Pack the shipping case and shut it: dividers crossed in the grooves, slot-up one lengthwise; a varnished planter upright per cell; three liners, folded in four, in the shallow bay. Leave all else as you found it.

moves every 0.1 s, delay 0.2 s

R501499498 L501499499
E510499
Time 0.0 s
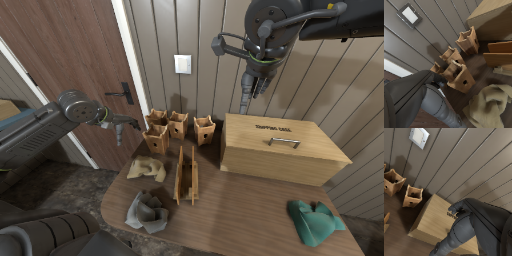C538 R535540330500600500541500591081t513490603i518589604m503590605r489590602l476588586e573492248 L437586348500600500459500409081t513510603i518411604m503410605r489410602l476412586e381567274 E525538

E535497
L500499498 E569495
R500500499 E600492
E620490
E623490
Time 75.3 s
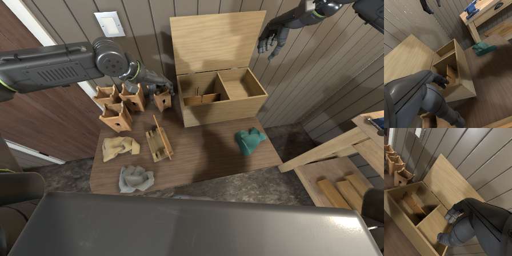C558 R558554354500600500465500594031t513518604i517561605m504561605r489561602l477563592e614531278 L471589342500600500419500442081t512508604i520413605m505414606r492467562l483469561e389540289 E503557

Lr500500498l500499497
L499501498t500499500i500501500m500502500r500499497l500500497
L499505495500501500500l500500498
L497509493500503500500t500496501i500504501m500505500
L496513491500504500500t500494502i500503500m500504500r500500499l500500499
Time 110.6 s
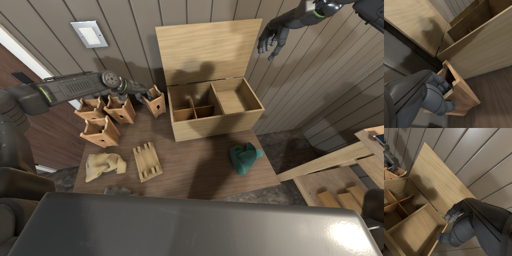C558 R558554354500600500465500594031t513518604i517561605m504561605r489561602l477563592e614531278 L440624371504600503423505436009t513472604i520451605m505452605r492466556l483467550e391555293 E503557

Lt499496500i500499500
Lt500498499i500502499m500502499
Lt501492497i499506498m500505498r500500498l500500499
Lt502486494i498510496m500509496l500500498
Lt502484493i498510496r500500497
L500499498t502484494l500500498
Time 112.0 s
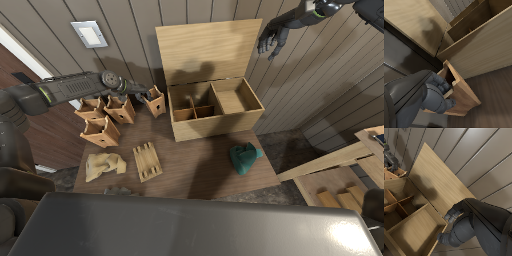C558 R558554354500600500465500594031t513518604i517561605m504561605r489561602l477563592e615531278 L440624371504600503423505436004t513469604i520453605m505452605r492467550l482467544e391555292 E503557

L500488498
L500487498
L500486498t503484494r499499499l500499499
L500487497e500491501
L500487497e499492499
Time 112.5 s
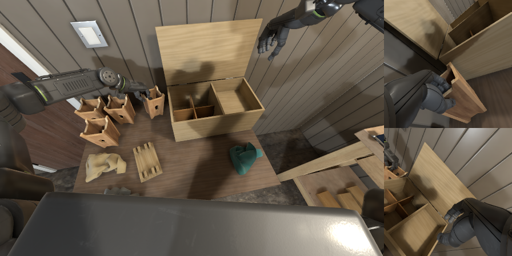C558 R558554354500600500465500594031t513518604i517561605m504561605r489561602l477563592e615531277 L440620371504600503423505436004t513469604i520453605m505451605r492466548l482466544e390554292 E503557

L500489498
L500493498t503485494m499509495r500499499
hold
hold
hold
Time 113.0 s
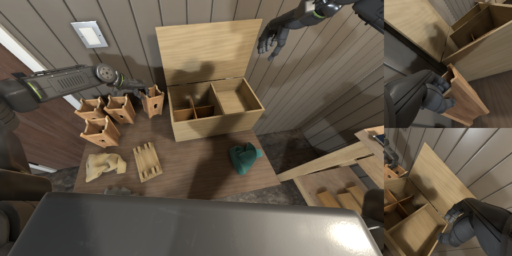C558 R558554354500600500465500594031t513518604i517561605m504561605r489561602l477563592e615531277 L440617370504600503423505436004t513468604i520452605m505451605r491464547l482465543e390551291 E503557

L500496497
L500492495501500499500
L499487492502499498500
L499483490
L499478487503499497500
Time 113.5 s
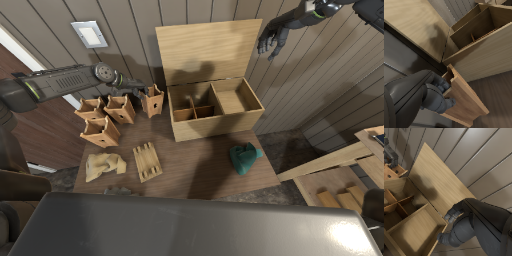C558 R558554353500600500465500594031t513518604i517561605m504561605r489561602l477563592e615531277 L440615369505600504423506436004t513468604i520452605m505451605r491464547l482465543e389551290 E503557

L499474484504499496500
L499469481504498495500
L499465478505498495500
L501462477505497494500
L504461477505497494500
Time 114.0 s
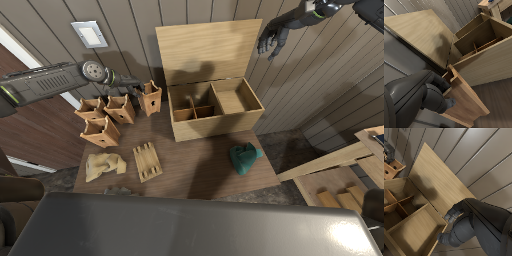C558 R558554354500600500465500594031t513518604i517561605m504561605r489561602l477563592e615531277 L439603363510599510426515435004t513468604i520452605m505451605r491464547l482465543e383548281 E503557

L509462478504495495500t502486495i497511496e490491479
L514465479504493496500e492490482
L520466480503490496500
L524467481503489497500
L527467481503488497500
